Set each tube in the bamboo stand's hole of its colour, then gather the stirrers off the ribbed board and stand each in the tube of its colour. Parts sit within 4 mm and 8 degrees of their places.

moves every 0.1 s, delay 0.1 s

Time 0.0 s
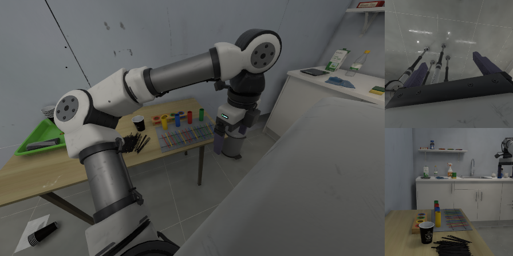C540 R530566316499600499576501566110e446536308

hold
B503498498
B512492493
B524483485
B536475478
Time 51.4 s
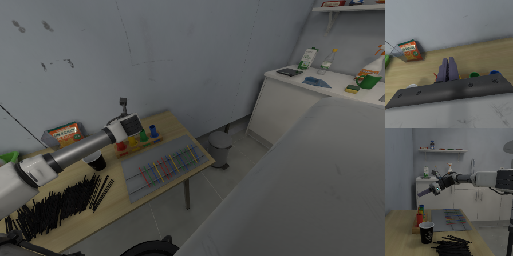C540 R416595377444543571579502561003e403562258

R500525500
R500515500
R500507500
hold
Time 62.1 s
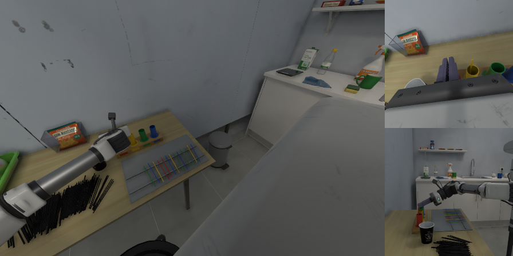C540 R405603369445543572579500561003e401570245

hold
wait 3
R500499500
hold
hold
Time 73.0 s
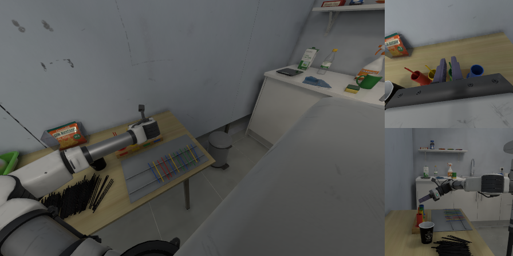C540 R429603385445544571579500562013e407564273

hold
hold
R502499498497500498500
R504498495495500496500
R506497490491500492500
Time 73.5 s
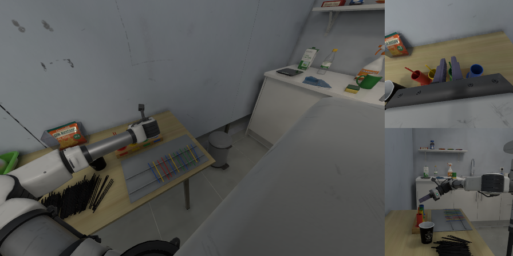C540 R430603384446549569579500562013e407563272

R509499486487500490500
R510500484485500488500
R510502483484500488500e500495498
R508504483484500488500
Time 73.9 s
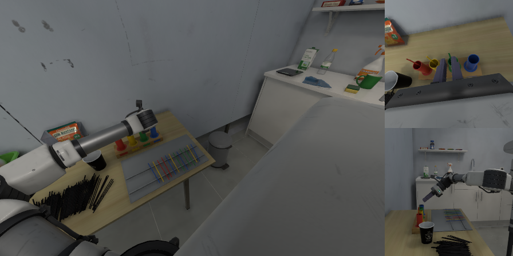C540 R434603378455568558579500562013e407560271

R507506483485500488500
R506508483485500488500
R506510483484500488500
R506512483484500488500
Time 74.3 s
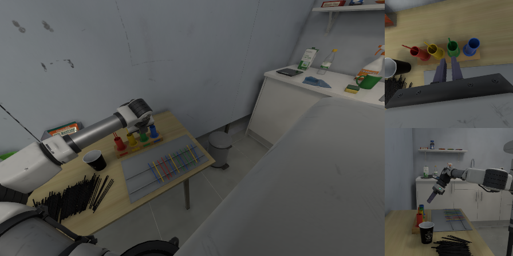C540 R437607370470587538579500561013e407560270

R505513483485500488500
R504514484485500488500
R504515484484500488500
R505516484484500488500
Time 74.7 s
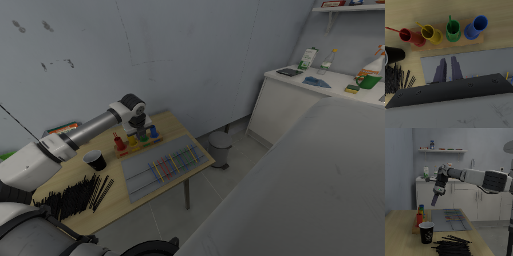C540 R438612364484597521579500561013e407562272

R504516484484500488500
R503516485485500488500
R503516485485500488500
R504516486484500488500
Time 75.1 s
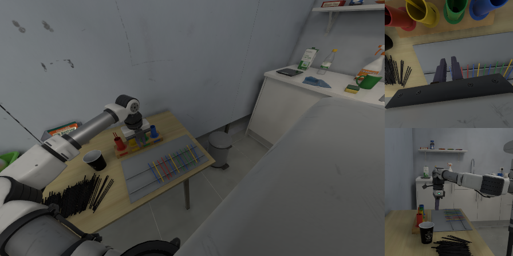C540 R440619356503600496579500561013e407567274

R505516486484500488500
R504515487485500488500e504506511
R504515488485500488500e504501509
R504512490486500489500e505499511
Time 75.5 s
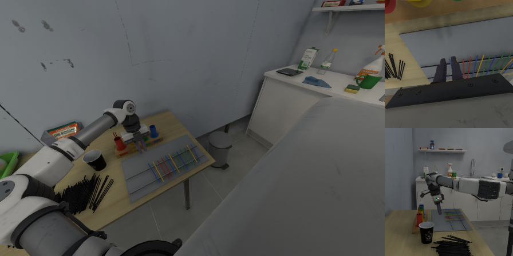C540 R442624352518596477579500561013e408570278

R504511492488500491500e505499511
R503509494492500494500e503500506
R502507496e501500502
R501504497e500500501
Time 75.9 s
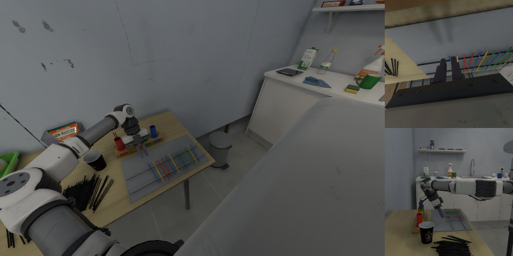C540 R443628349527590465579500561013e410570281

R500502499500500500500e500501500
R500501500
hold
hold
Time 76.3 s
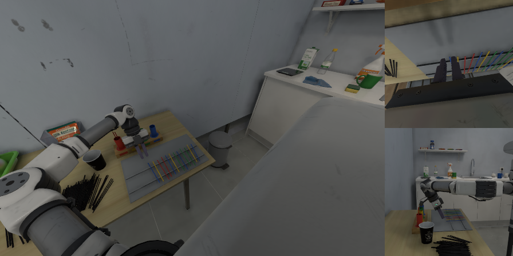C540 R443628349527590465579500561013e410570281

R504508495
R508516492
R507519492
R504516495
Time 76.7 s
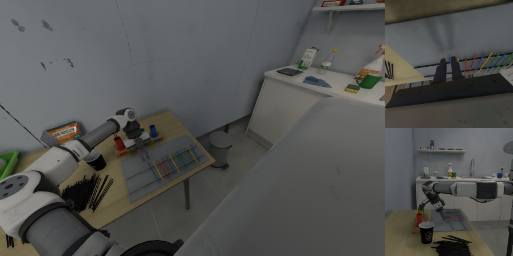C540 R446633346527590465580500561013e409572279

R502511497
R501506499
hold
hold
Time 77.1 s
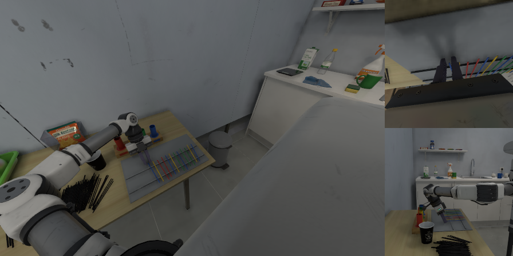C540 R446636346527590465579500561013e409574279

R499500500500500500487
hold
hold
hold
hold
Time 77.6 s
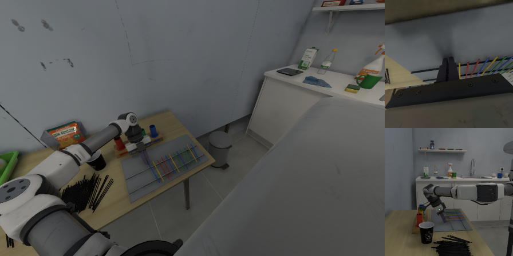C540 R446636346527590465579500561003e409574279

hold
R500493502501500501500
R500484503503500503500
R500473507508500507500
R498466510512500510500
R498461513515500511500
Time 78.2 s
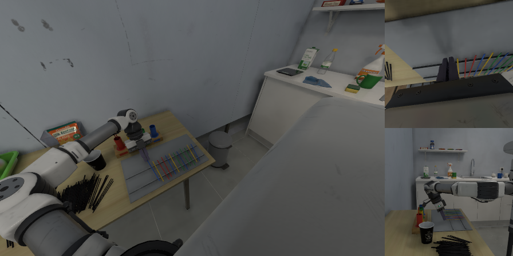C540 R446629348520594472579501561003e408567277

R498460515515500511500
R499459517515500511500
R499460519515500512500
R499460520516500512500
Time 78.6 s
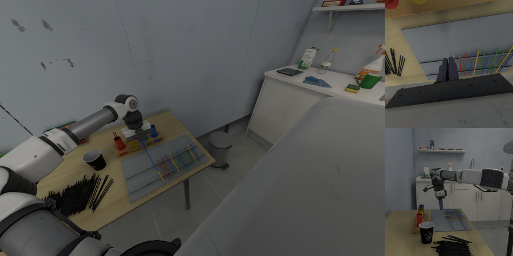C540 R445612354505600493579500561003e409554274

R498461522516500512500
R498462523515500512500
R499463523515500512500e506484503
R499465524515500512500e504493505
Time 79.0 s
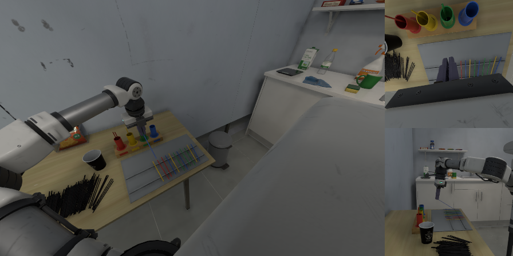C540 R444596363487598515579501561003e412545274

R499467524516500512500e504494505
R498469524516500512500e503500507
R499469524516500512500e503500508
R499473524515500512500e505497508
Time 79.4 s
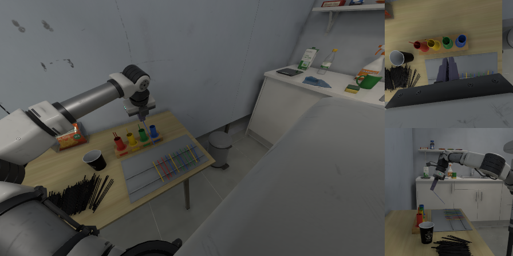C540 R443583373472589536579500561003e413545277

R499475524515500512500e505498508
R499478523516500512500e503504509
R499481523516500512500e503503508
R499484521516500512500e503500506
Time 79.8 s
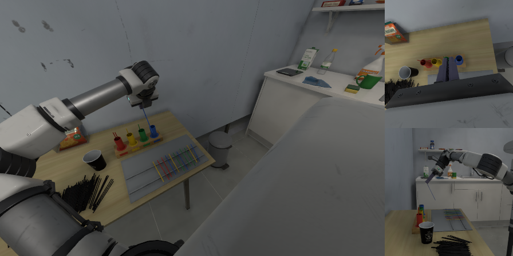C540 R443573383458573554579500562003e415545280

R499486520515500512500
R499491517514500511500
R499495514513500510500
R500498510510500508500
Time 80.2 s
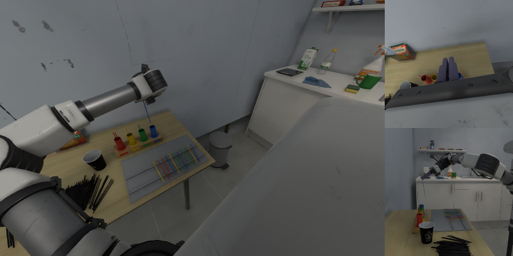C540 R443568391447552567579500562003e417544282

R500499506506500505500
R501500503503500502500
hold
hold
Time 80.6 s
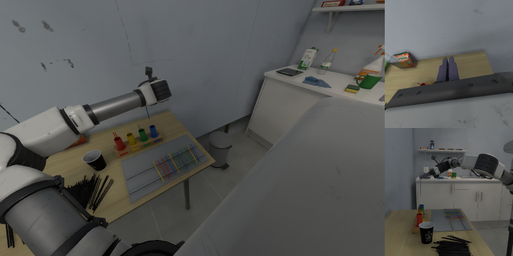C540 R443568393444543571579500562003e417544283

hold
R499509500
R499519500
R499534500
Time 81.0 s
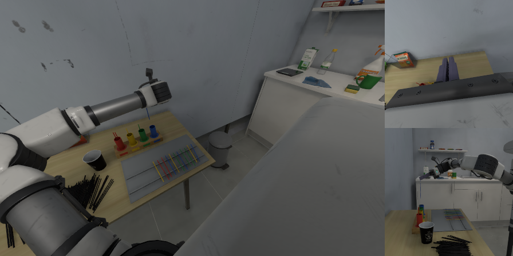C540 R442571393444543571579500562003e416546283

R500545500
R500552500e495527507
R499551501
R499546500
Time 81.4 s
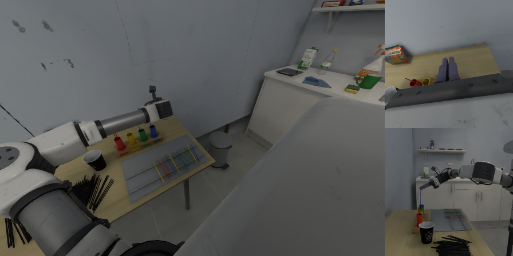C540 R442591393444543571579500562003e415556285

R500537500
R500525500
R500514500
R500507500
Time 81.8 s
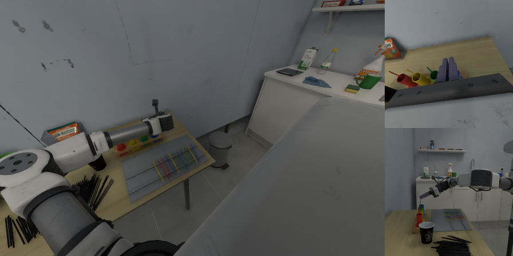C540 R442602393444543571579500562003e414561287

R500503500
R500501500
hold
hold
R500501500500500500510
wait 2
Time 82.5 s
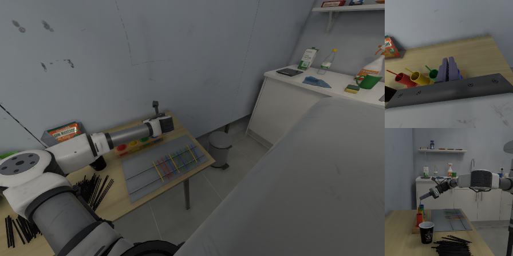C540 R442603393444543571579500562007e414561287

hold
hold
hold
hold
R501498498497500498500
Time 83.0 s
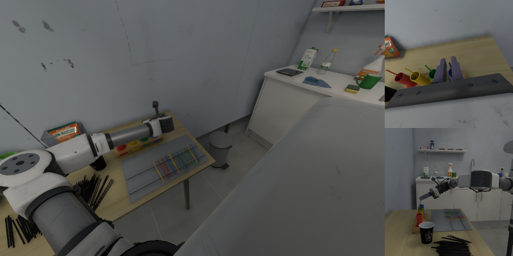C540 R443604393445544571579500562013e414561287

R503498495494500496500
R506497490490500493500
R508499485487501490500
R508500482485501489500
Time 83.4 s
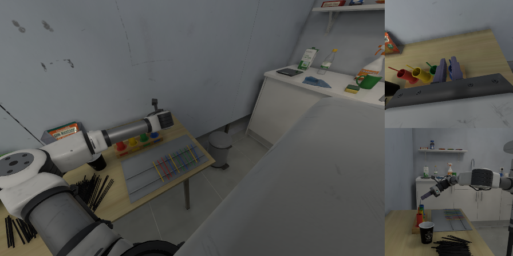C540 R445603390449557565579501561013e414559285

R507502481485501488500e497498493
R506504482484500488500e497501495
R504507481484500488500e497504496
R503508480484501488500
